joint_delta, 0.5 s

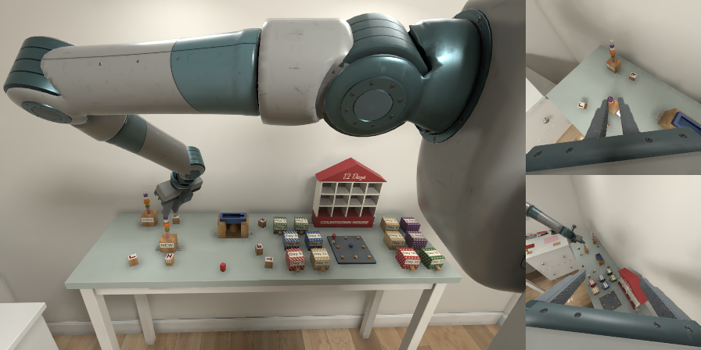R joints 68 32 -35 123 -92 87 18, 541 -32 598, 23 72 -65, 91 -40 -13, 128. L joints 24 89 -66 109 30 -54 -70, 425 701 169, 31 45 -83, 84 -55 2, 23. Torso joints 922. Base. Camera -265 318 662, 90 11 -43, 13 -99 4

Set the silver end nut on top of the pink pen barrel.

R500500500500500500501500 L543397554572564259698500 B500500500
